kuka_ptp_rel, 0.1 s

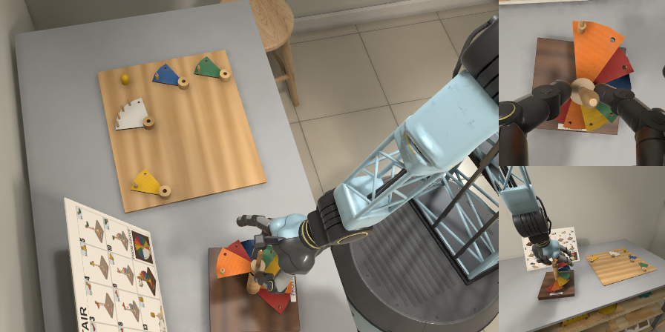R joints -17 53 -12 120 22 -17 100, 695 2 187, 42 -20 -89, -37 -93 3, 22, tips 0 -23 175, 30 95 176, 0 22 177, -30 95 176. Torso joints 775. Camera 987 344 1433, -27 -39 -88, -88 47 6

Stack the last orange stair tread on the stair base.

PTP_REL {A1 -0.59, A2 0.40, A3 -0.41, A4 -0.32, A5 1.04, A6 0.26, A7 0.38}
GRIP(7.7)
